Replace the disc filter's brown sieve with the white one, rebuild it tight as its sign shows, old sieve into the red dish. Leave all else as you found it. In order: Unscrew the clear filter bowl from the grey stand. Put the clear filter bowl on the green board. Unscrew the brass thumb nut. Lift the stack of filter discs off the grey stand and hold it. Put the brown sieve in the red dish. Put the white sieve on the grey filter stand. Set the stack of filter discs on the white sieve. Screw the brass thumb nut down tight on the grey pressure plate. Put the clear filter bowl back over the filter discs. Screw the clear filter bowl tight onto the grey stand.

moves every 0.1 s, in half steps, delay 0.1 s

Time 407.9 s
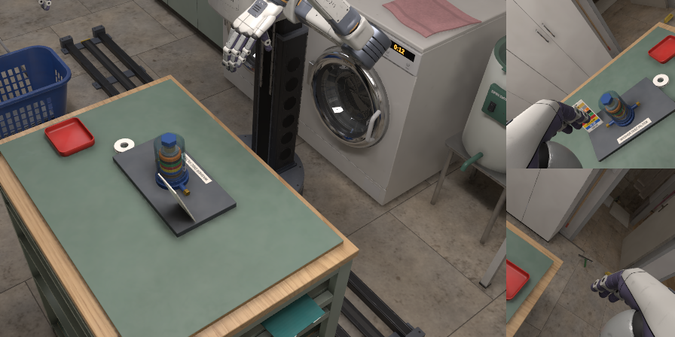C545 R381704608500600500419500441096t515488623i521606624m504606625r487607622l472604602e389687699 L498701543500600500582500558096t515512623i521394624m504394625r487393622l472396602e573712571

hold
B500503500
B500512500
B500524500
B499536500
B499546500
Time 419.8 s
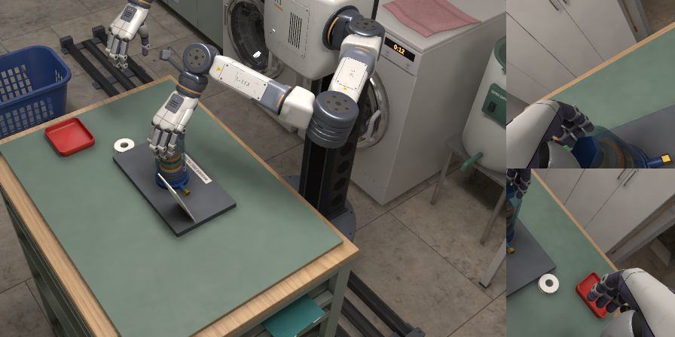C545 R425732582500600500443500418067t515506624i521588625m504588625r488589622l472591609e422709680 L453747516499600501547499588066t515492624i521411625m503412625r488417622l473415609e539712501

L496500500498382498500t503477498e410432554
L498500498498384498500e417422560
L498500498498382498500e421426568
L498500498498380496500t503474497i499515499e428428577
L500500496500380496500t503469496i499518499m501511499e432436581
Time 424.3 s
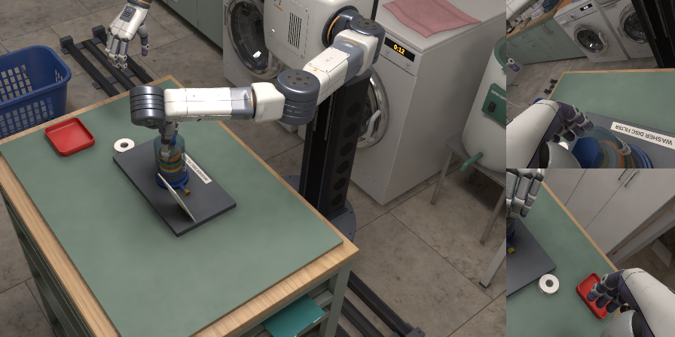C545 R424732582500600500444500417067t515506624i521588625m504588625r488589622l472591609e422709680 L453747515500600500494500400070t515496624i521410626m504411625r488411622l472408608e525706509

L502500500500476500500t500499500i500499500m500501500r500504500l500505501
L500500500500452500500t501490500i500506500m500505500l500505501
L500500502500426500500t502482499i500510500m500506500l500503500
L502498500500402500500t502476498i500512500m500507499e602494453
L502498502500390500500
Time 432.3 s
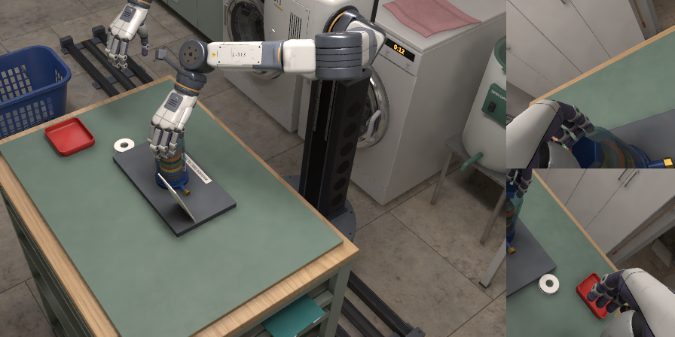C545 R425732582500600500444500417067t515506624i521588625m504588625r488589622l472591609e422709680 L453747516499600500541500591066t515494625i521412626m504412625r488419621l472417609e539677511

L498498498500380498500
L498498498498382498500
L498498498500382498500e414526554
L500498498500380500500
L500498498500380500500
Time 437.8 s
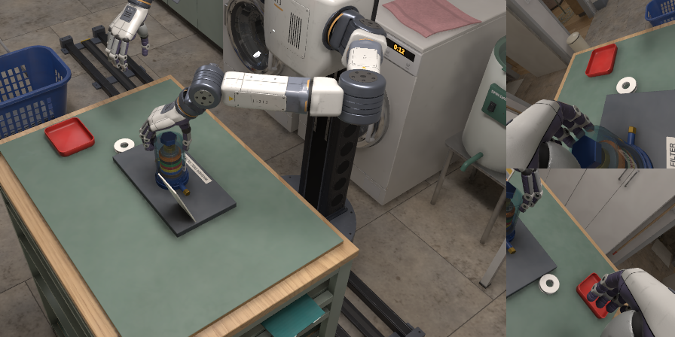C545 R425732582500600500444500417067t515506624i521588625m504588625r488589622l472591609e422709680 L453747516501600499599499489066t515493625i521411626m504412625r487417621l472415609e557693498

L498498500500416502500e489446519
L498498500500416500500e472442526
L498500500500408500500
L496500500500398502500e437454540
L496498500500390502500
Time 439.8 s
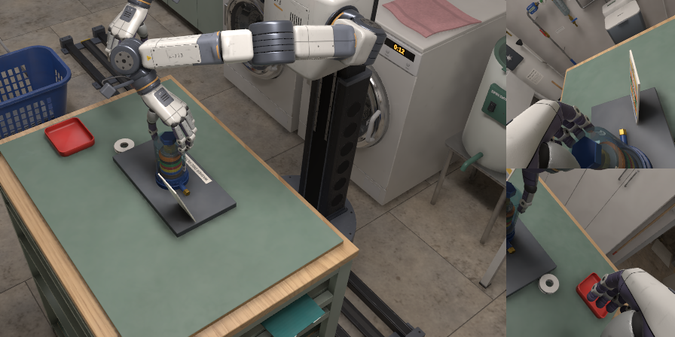C545 R425732582500600500444500417067t515506624i521588625m504588625r488589622l472591609e422709680 L452746515500600499415500553067t514494625i521412626m503412625r487417621l472415609e511685528

L500500498502516498500t499502500i500498500m501498500r500498500l500498500
L498500500502526498500t499504500i501496500m501496500r500495500l500496500
L498500500502550500500t500506500i500493500m500493500r500488500l500491498
L500500502502582500500t501505500i500496500m500495500l500492498
L502500502500602500500t502503500l500494498e561462464
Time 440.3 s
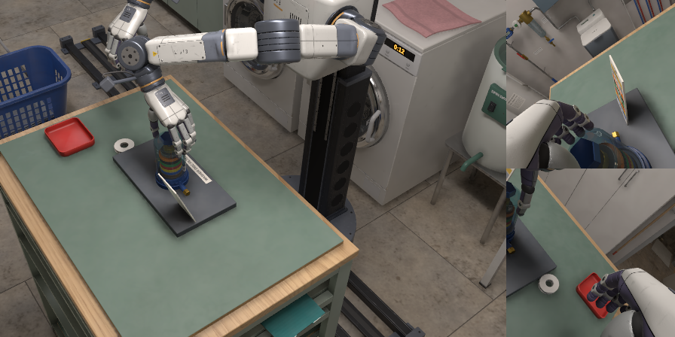C545 R424732582500600500444500417067t515506624i521588625m504588625r488589622l472591609e422709680 L452746515500600500441500580080t513501624i521406626m504406626r487407621l472407608e517681524

L502500502500612500500t502500500l500497499
L502500502500612500500e580476452
L500500502500612500500
L502500502500612500500e590502444
L502500502500612500500
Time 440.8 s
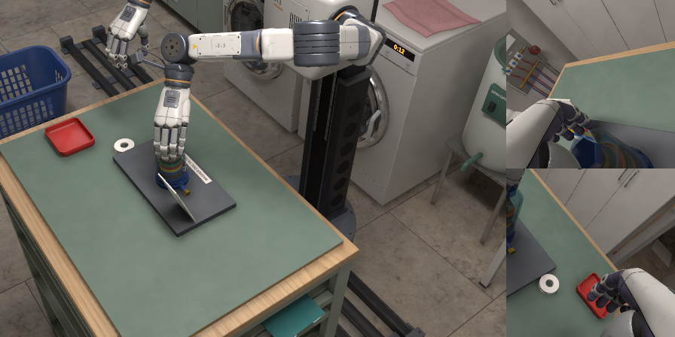C545 R425732582500600500444500417067t515506624i521588625m504588625r488589622l472591609e422709680 L452746516500600499537500593080t515501624i521406626m504405625r487405621l472404607e538676512

L502500500500610500500e590528448
L502502498502604500500
L502500498502600500500
L500500498502592500500e546540471
L500500498502582500500
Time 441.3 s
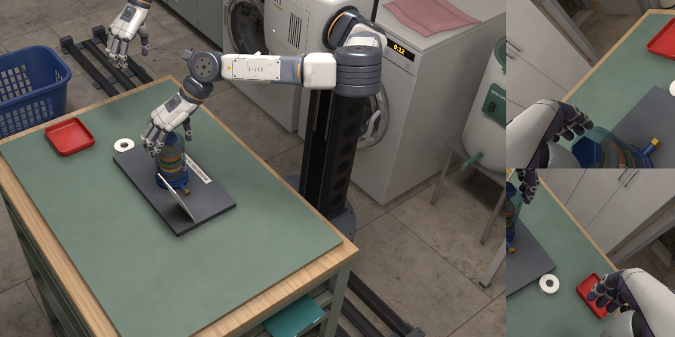C545 R425732582500600500444500417067t515506624i521588625m504588625r488589622l472591609e422709680 L453746516500600499597500526080t515501624i521406626m504405625r487405621l472404607e556685501

L500502498502580500500e514556479
L500502498500582500500e500578478
L500502496500584500500
L500502496500588500500
L500502498500594500500
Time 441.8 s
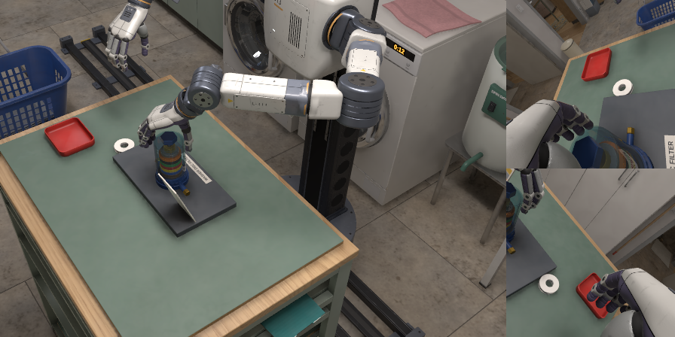C545 R425732582500600500444500417067t515506624i521588625m504588625r488589622l472591609e422709680 L453746515500600500589500454080t515501624i521406626m504405625r487405621l472404607e554701497

L500500500500602500500
L500500500500606500500e410520528
L498502500500612500500
L498502500498612500500
L500500500498588498500
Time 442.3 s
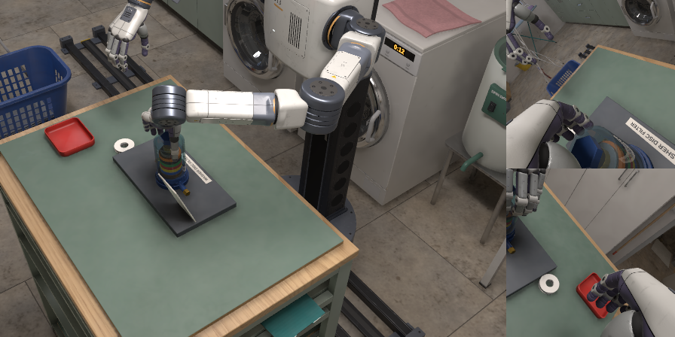C545 R425732582500600500444500417067t515506624i521588625m504588625r488589622l472591609e422709680 L453746515499600501513501401080t515501624i521406626m504405625r487405621l472404607e531707505

L500498500498546498500
hold
L502500498498502500500
hold
hold
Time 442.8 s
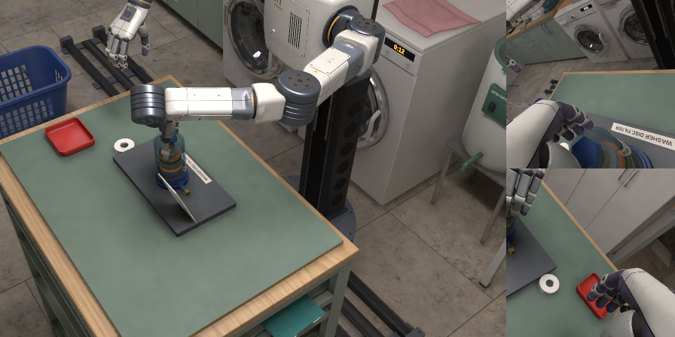C545 R425732582500600500444500417067t515506624i521588625m504588625r488589622l472591609e422709680 L453746515500600500492500400080t515501624i521406626m504405625r487405621l472404607e524707509

L498500500500498500500t500490500i500510500m500510500r500506500l501509502
L500500500500494500500t500495501i500502500m500501500r500505500l500504502e504490496
L500500500500486500500t500497500i500502500m500503500r500505500e517494491
L502500498498476500500t500499500m500501500r500506500l500503501
L500500500500452500500t500489500i500506500m500505500
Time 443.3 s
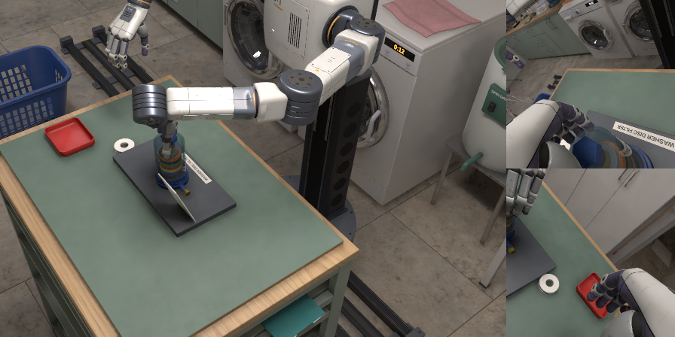C545 R425732582500600500444500417067t515506624i521588625m504588625r488589622l472591609e422709680 L453746515500600500502500400071t515496625i521410626m504410626r487412621l472410609e527706508

L500500500500426500500t501480499i499510500m500507499l500503500e575496459
L502500500500402500500t502477498i499512500m500507499
L502498500500386502500
L500498502500390502500t502478498i499514500m500509500r500502500l499498498e596476471
L500498502500400502500e571454487
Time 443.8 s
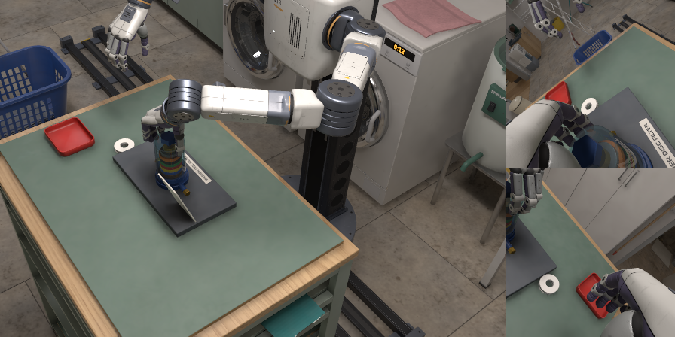C545 R425732582500600500444500417067t515506624i521588625m504588625r488589622l472591609e422709680 L453746515501600499576499435066t515492625i521410626m504411625r487415621l473416611e550703498

L498498502500408502500m500509499
L498498502500412502500e534446504
L498498502502418502500
L498500502502418500500
L498500502500416500500
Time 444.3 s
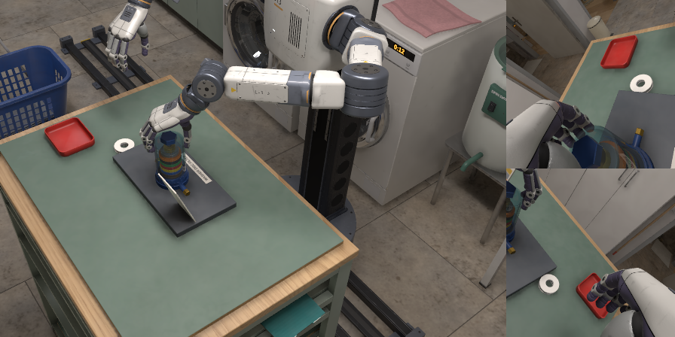C545 R425732582500600500444500417067t515506624i521588625m504588625r488589622l472591609e422709680 L453746516500600500600500508066t515492625i521411626m504412625r487417621l472415609e557690499

L498500500500414500500e471472516
L496500500500408500500
L496500500500394500500
L496500500500386500500e415466544
L496500498498380500500
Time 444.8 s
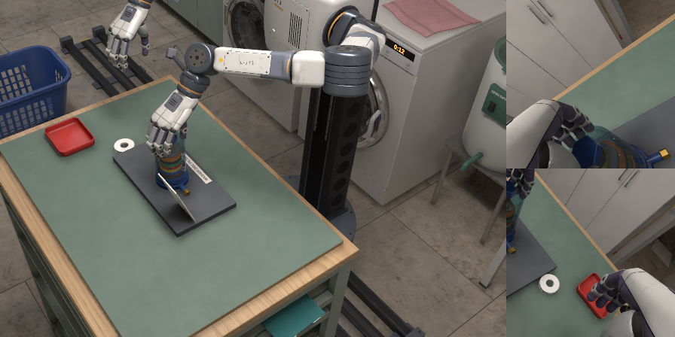C545 R425732582500600500444500417067t515506624i521588625m504588625r488589622l472591609e422709680 L453746516500600501558499582066t515493625i521411626m504412625r487417621l472415609e544682506

L496498498498378500500e399484559
L496500496498374500500
L498500496500374498500e405512559
L502496498500376498500e415516560
L504494500500398498500
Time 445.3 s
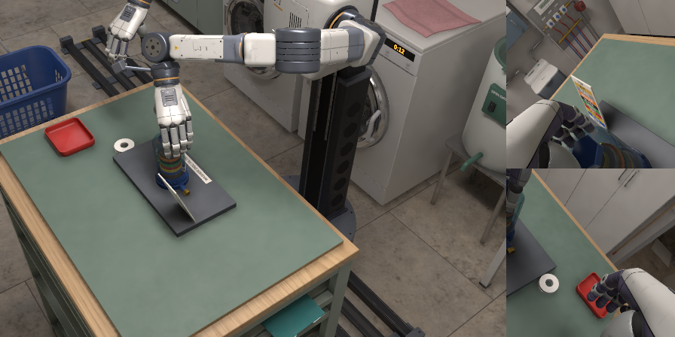C545 R424732582500600500444500417067t515506624i521588625m504588625r488589622l472591609e422709680 L452746515499600500454500589066t515493625i521411626m504412625r487417621l472415609e520682520

L502496502500444498500
hold
hold
hold
L500484500t500477497m501507499
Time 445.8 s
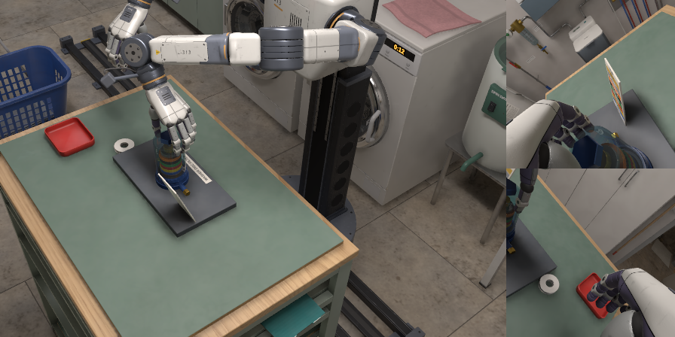C545 R425732582500600500444500417067t515506624i521588625m504588625r488589622l472591609e422709680 L452745515500600500434500575066t515493625i521411626m504412625r487417621l472415609e516684523

L500466500500504500500e506478506
L500440500500522500500e520458505
L502418502500544500500e536436507
L504404502500566500500e556424502
L512404505500578500500e573430489
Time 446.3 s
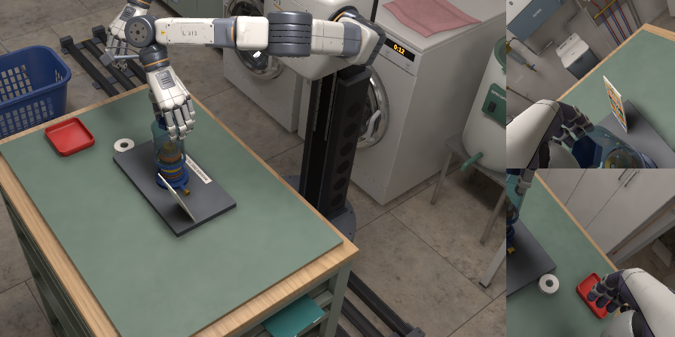C545 R425732582500600500444500417067t515506624i521588625m504588625r488589622l472591609e422709680 L452729515500600500458500591066t514493624i521411626m504411625r487417621l472415609e523672524

L534424506500578500500e593448469
L557450510500572500500e608468454
L581478512500566500500e620486447
L597490515500564500500e630502445
L603498518500560500500t502478498e630526443
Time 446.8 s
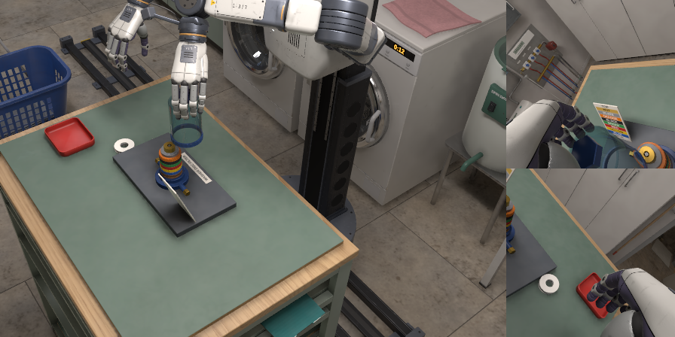C545 R425732582500600500444500417067t515506624i521588625m504588625r488589622l472591609e422709680 L468717518500600499521501598066t514493624i521411626m504411625r487417621l472415609e552665513

L603502520500560500500
L595510517500558498500
L583522514500558498500
L556548508502558498500
L530574504502556498500
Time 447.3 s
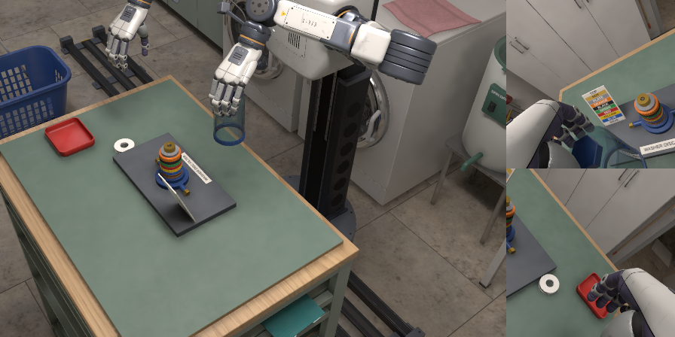C545 R425732582500600500444500417067t515506624i521588625m504588625r488589622l472591609e422709680 L491722522499600499568501573066t514493624i521411626m504411625r487417621l472415609e582679502

L512594503500554498500
L504600500500552500500e541564487
L500602500500550500500
L500592500500546500500
L502574500500532500500
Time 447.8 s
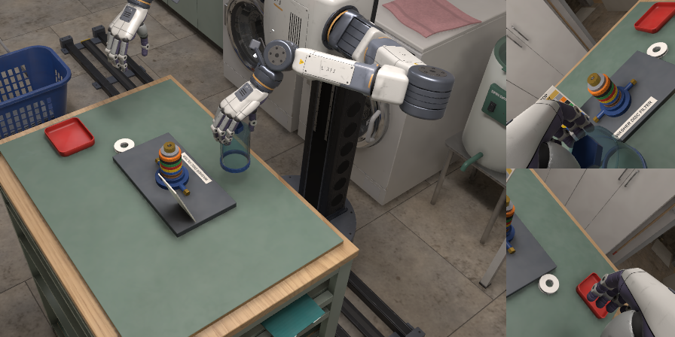C545 R425732582500600500444500417067t515506624i521588625m504588625r488589622l472591609e422709680 L492747523500600499594500535066t514493624i521411626m504412625r487417621l472415609e592696499

L500554498500518500500
L500534500500508500500
L500518500
hold
hold
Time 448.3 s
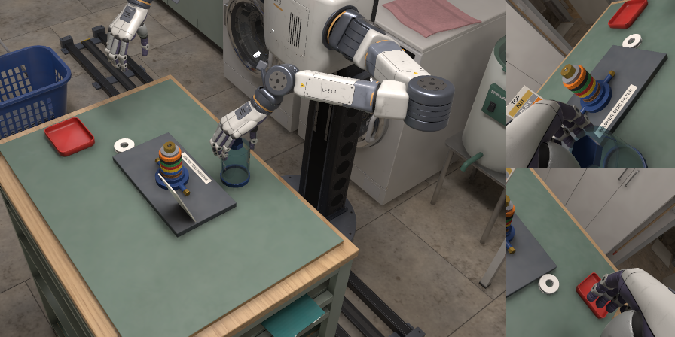C545 R425732582500600500444500417067t515506624i521588625m504588625r488589622l472591609e422709680 L492756522500600499596500527066t514493624i521411626m504411625r487417621l472415609e593700498

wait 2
Lt501489500i500507500m500504500
Lt499500500i500501500m500501500
Lt500502500i500498500m500498500r500498500l500498500
Lt500504500i500496500m500496500r500495500l500497500
Lt501509500i500491500m500491500r500486500l500488497
Li500491500m500493500r500488500
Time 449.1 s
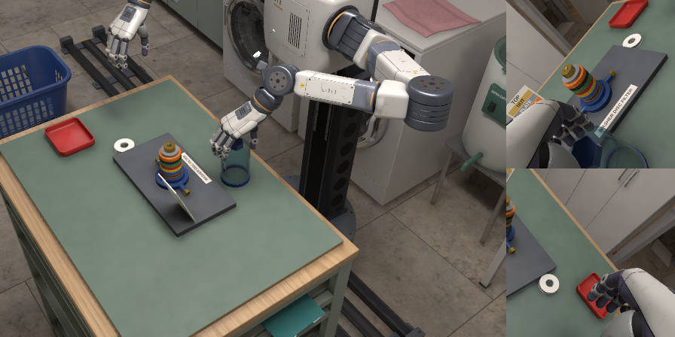C545 R425732582500600500444500417067t515506624i521588625m504588625r488589622l472591609e422709680 L492756522500600499596500527077t514498624i521406626m504407625r487411621l472409608e593700498

Lt501505500i500498500m500497500
hold
L500494500
L500480500
L500458500
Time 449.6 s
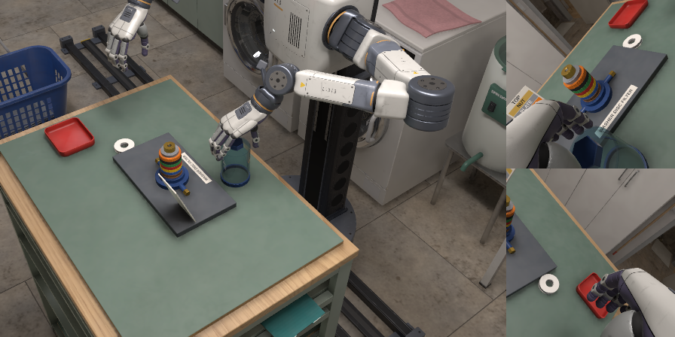C545 R425732582500600500444500417067t515506624i521588625m504588625r488589622l472591609e422709680 L492754523500600499596500527084t515503624i521404626m504404625r487403621l472402606e593700498

L500434500e504476506
L500438502e502474506
L500466502
hold
hold
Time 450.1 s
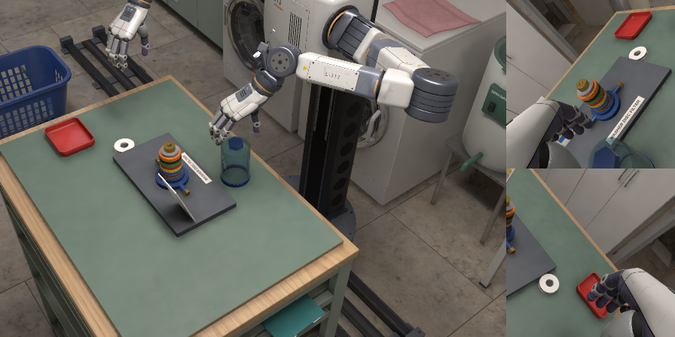C545 R425732582500600500444500417067t515506624i521588625m504588625r488589622l472591609e422709680 L492743523500600499596500527084t515503624i521404626m504404625r487403621l472402606e594696499

L500500498
L492498497502510500500t500488500i500510500m500512500r500513500l500509503
L480492497500526500500
L466488494500548500500t500489500i500509500m500512500r500513500l500508503
L451484490500570498500t500490500i500509500m500512500r500512500l500514501
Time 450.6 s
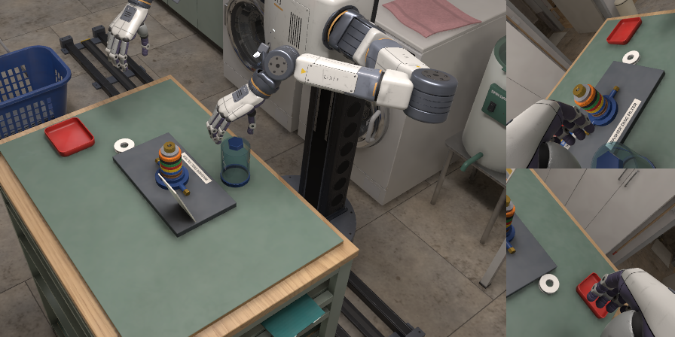C545 R425732582500600500444500417067t515506624i521588625m504588625r488589622l472591609e422709680 L489742522500600499600500509063t515492625i521414626m504415626r487416621l472411609e592696499

L439482488500584500500t500490500i500510500m500510500r500505500
L437480489500588500500t500491500i500510500m500505500r500505500
L437484489500588500500t500499499i500501499m500502499r500503500e404496493
L433490489500590500500t500491499i500504499m500504499e386502498
L429498487500590502500t500498500m500501500e371510505
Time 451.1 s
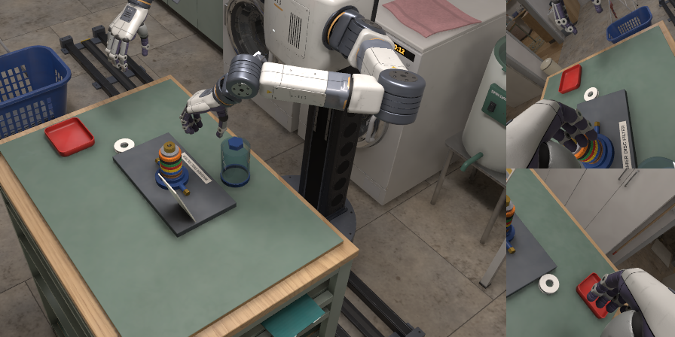C545 R425732582500600500444500417067t515506624i521588625m504588625r488589622l472591609e422709680 L473738519501600499578499437043t515482624i521423625m504425625r487425621l472423609e570695497

L423508486502590502500t501490499i500509499m500503500e352516517
L423516486500588500500t500502500i500500501m500499500
L429520487498582500500i500498500
L445526490500572502500
L469536492500556502500i500499500
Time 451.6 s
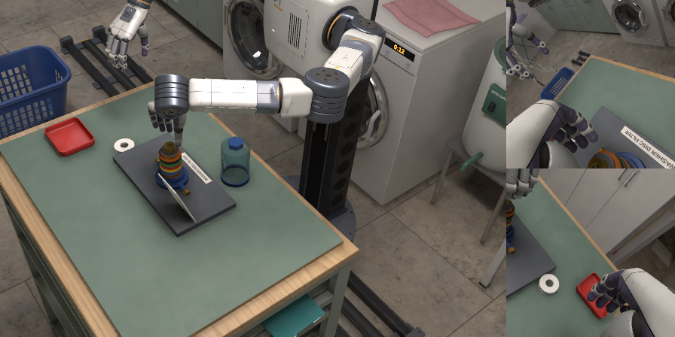C545 R424732582500600500444500417067t515506624i521588625m504588625r488589622l472591609e422709680 L454742516500600500514500401039t515480624i521426625m504426625r487425621l472423609e533701505

L488538493498540500500
L498528496498524500500e471504518
L500516498498512500500e485498509
hold
hold
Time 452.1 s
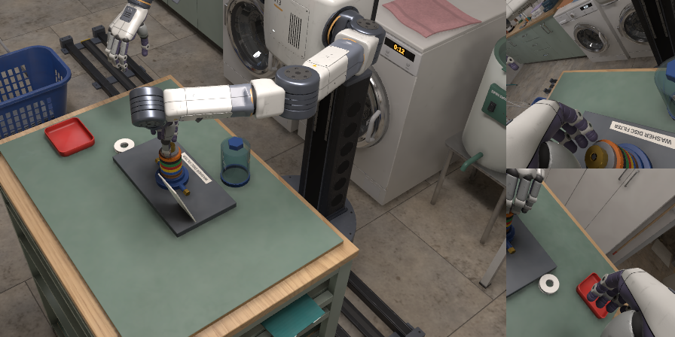C545 R425732582500600500444500417067t515506624i521588625m504588625r488589622l472591609e422709680 L453748515500600500492500400040t515480624i521426625m504426625r487425621l472423609e524703510

L500500500500500500500
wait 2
Lt500489501i500512500m500511501r500512500l500511500
hold
Lt500489500i500513500m500512500r500512500l501512500
L500500498i500501499
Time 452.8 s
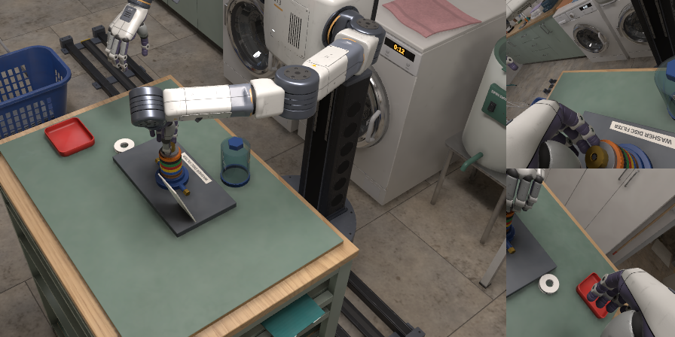C545 R425732582500600500444500417067t515506624i521588625m504588625r488589622l472591609e422709680 L453748515500600500492500400022t515472625i521434626m504436626r487437622l472434609e524703510

Lt500494498i500505498m500502499r500506500l500506500
Lt502482494i499511496m500505497
Lt503473489i499518494m501508496
Lt502478493i499515496m501507497
L500500500500496500500t502478492i499516495m501508497
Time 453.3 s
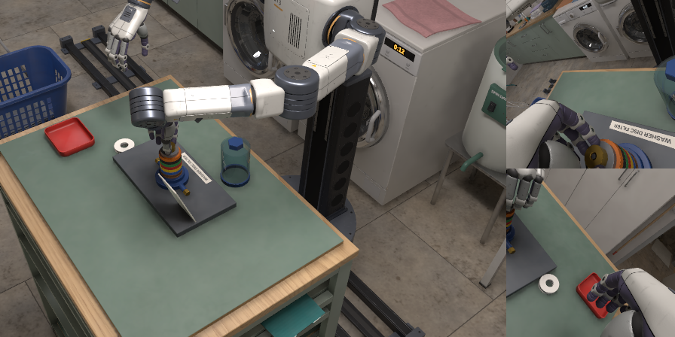C545 R425732582500600500444500417067t515506624i521588625m504588625r488589622l472591609e422709680 L453748515500600500492500400019t515469624i522434626m504436626r487443622l472440609e524703510

L500500502500488500500t503477492i498517495m500509497
L500500500500478500500t503476491
L500500500500466500500t504474490i498518494
L500500500500452500500t504471488i499519493m501510496
L500500500500440502500i499520493e563488466
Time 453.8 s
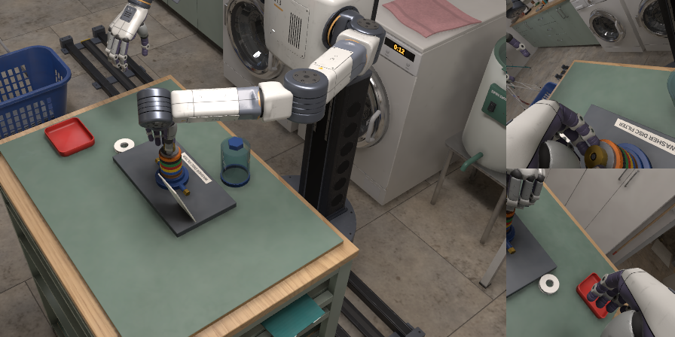C545 R425732582500600500444500417067t515506624i521588625m504588625r488589622l472591609e422709680 L453748515501600500517500401019t515470624i521435626m503436626r487443622l472440609e532703505

L500500500500422502500
L500500500500402500500
L500500500500394500500e592468475
L500500502500396502500
L500500502500404502500e556434502
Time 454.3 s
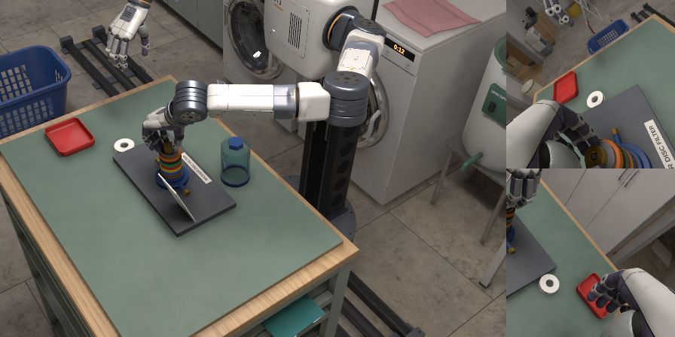C545 R425732582500600500444500417067t515506624i521588625m504588625r488589622l472591609e422709680 L453748515501600499584499447019t515469624i521435626m504436625r487443622l472440609e553696499

L500500502500414502500
L498500502500420500500e510422525
L498500502500424500500
L498500502500424500500e484434533
L498500502500424500500e476468520
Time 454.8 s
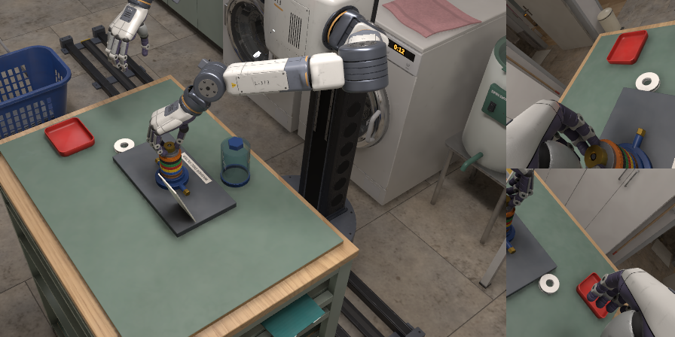C545 R425732582500600500444500417067t515506624i521588625m504588625r488589622l472591609e422709680 L453748516500600500599500515019t515469624i521435626m504436626r487443622l472440609e556678504

L498500502500422498500e469496510
L496500500500410498500e451512508
L496500500500394500500
L496500500498382500500
L496500500498382498500e402480557
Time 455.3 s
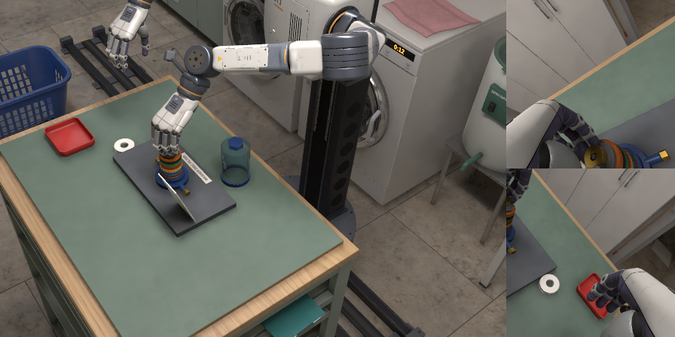C545 R425732582500600500444500417067t515506624i521588625m504588625r488589622l472591609e422709680 L453748516499600500554500584019t515470624i521435626m504436626r487443622l472440609e542676510

L496500498500382498500
L496500496500382498500e405504559
L496500496500384498500
L498500496500382498500
L498500496500382498500e427542545
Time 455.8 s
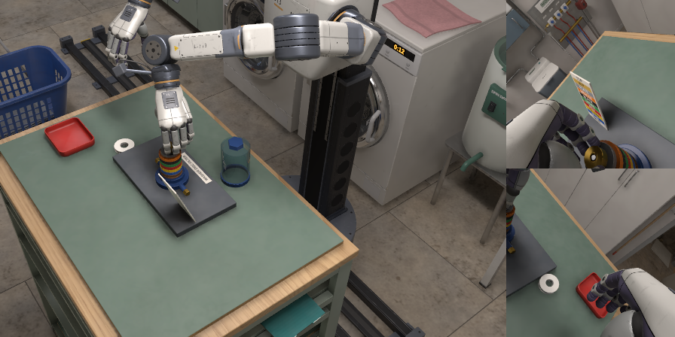C545 R425732582500600500444500417067t515506624i521588625m504588625r488589622l472591609e422709680 L452748516499600500454500589019t514470624i521436626m504437625r487443622l472440609e519679523

L498500498500388498500
L500500498500424498500
hold
L500500500502494500500
hold
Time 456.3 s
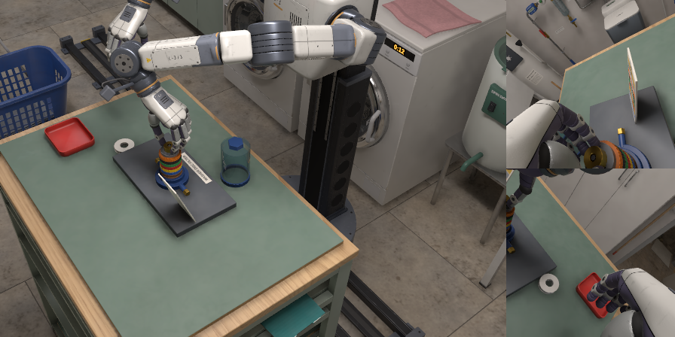C545 R425732582500600500444500417067t515506624i521588625m504588625r488589622l472591609e422709680 L452748515500600499415501553019t514470624i521436626m504436626r487443622l472440609e511685528

Lt504476492i500515495m501508497
L500500500502504498500t501491498i500506499m500503499
L500500500502512498500t500501500i500499500m500499500r500499500l500499500
L500500498502522500500t500503500i499497500m500497500r500497500l500497500
L500500500502532500500t500504500i499495500m500495500r500494500l500494500
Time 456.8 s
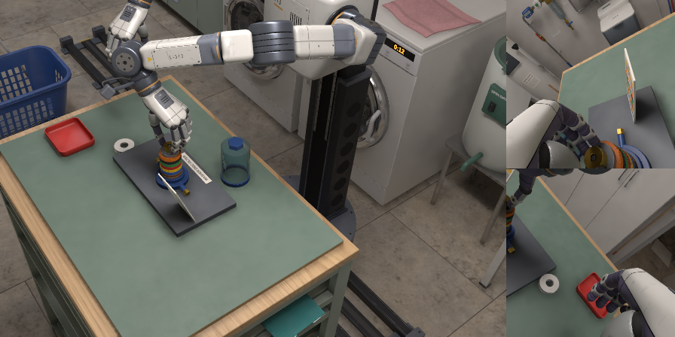C545 R425732582500600500444500417067t515506624i521588625m504588625r488589622l472591609e422709680 L452748515500600499419500559023t514473624i521434626m504435626r487442622l472439609e512684527

L500500502502560500500t501507500i500492500m500491500r500486500l500490500e529470486
L500500502500592498500i500495500m500494500r500489500l500490500
L500498504500610498500t501503500m500497500r500492500l500492500
L502498504500612500500e573468455
L502500502500612500500
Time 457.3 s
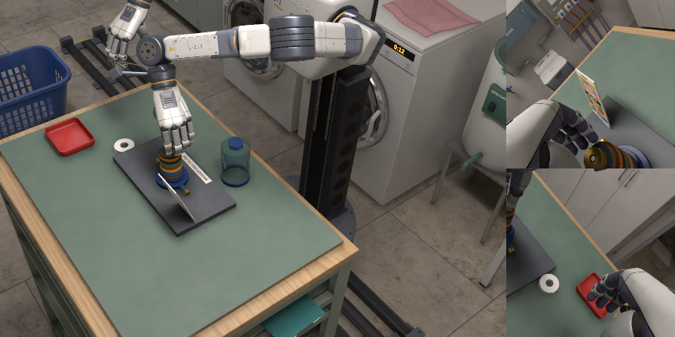C545 R425732582500600500444500417067t515506624i521588625m504588625r488589622l472591609e422709680 L452748515500600500485501599036t515479624i521428626m504428626r487428622l472427610e525676520

L502502502500612500500t500499500i500501500e588492446
L502502502502612500500
L502500502502612500500e592520445
L502500500500608500500
L502500498500602500500
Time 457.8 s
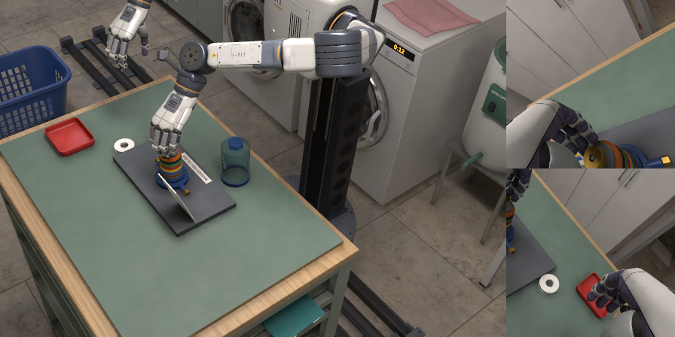C545 R425732582500600500444500417067t515506624i521588625m504588625r488589622l472591609e422709680 L452748516500600500569500572035t515478624i521429626m504428626r487428622l472426610e544677508

L502502498502594500500e559540466
L500500496502586500500
L500500498502582500500
L500500498502582500500e512572475
L500502498500582500500
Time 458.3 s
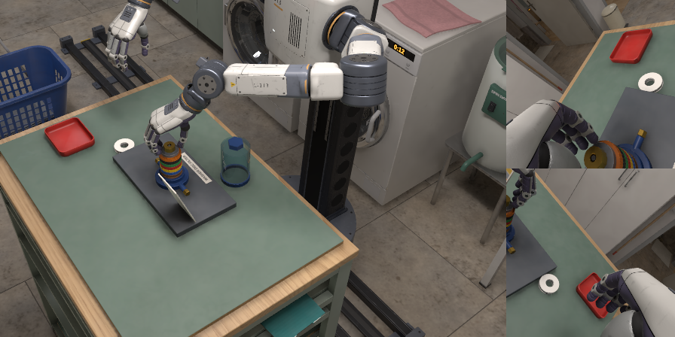C545 R425732582500600500444500417067t515506624i521588625m504588625r488589622l472591609e422709680 L453747516500600500600500491035t515478624i521429626m504428626r487428622l472426610e557691499

L502504496500584500500
L500502498500590500500
L500500498500598500500
L500500498500606500500
L500502498500610500500
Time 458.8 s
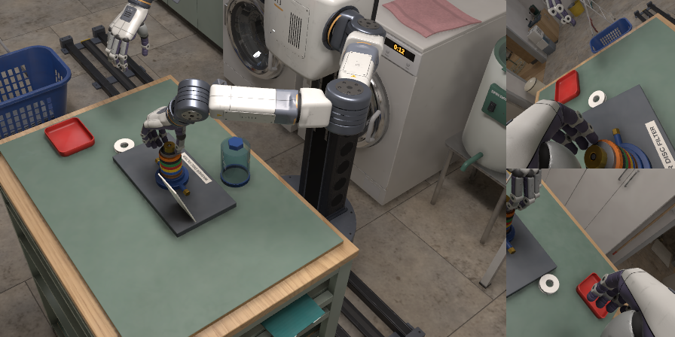C545 R425732582500600500444500417067t515506624i521588625m504588625r488589622l472591609e422709680 L453748515500600500561500421035t515478624i521429626m504428626r487428622l472426610e546705499

L498502500500614500500e388508548
L498500500498608500500
L498498500498572500500
L500500500498530498500
hold
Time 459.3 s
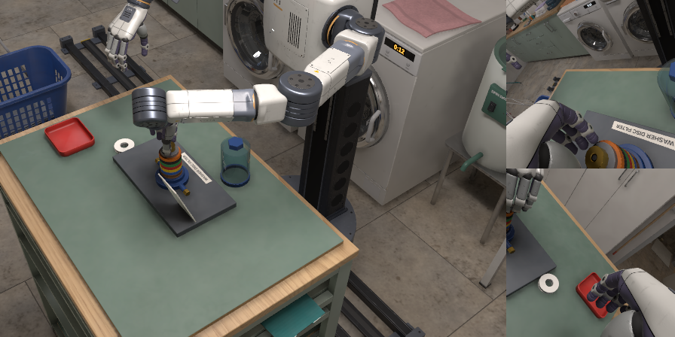C545 R424732582500600500444500417067t515506624i521588625m504588625r488589622l472591609e422709680 L453748516500600501492501400035t515478624i521429626m504428626r487428622l472426610e525707509

hold
hold
hold
hold
hold
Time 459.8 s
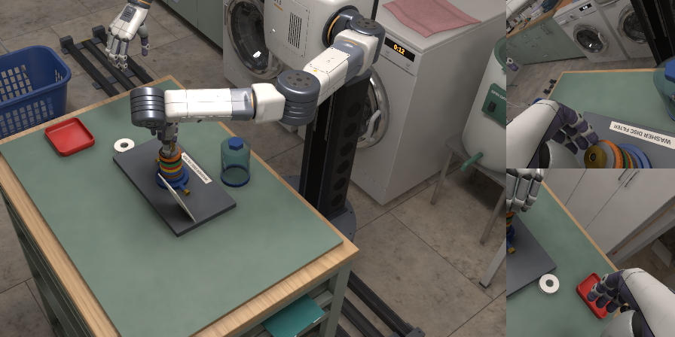C545 R425732582500600500444500417067t515506624i521588625m504588625r488589622l472591609e422709680 L453748515500600500492500400035t515478624i521429626m504428626r487428622l472426610e525706509

L500502500
hold
hold
hold
L500500500500498500500t500489500i500513500m500512500r500511500l501510500
L500498500500494500500t500488500m500513500r500512500l501512500
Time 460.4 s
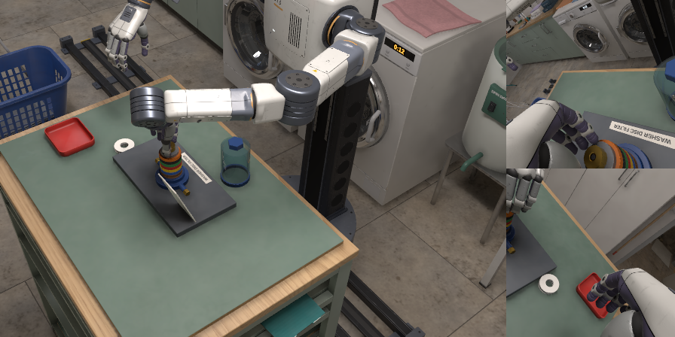C545 R425732582500600500444500417067t515506624i521588625m504588625r488589622l472591609e422709680 L453748515500600500492500400034t515478624i521429626m503428626r487428622l472427610e525707509

L500498500500488500500t500489500i500508499m501512499r500511500l500511500
L500500500500476500500t501499499i500506498m501501499r500508500l500508499
L500502498500452500500t501492497i500509497m501502498e554500470
L500500498500426500500t502486495i499511497m500503498
L502500498500404502500t502482495i499513497m500505498l500501500e596486455
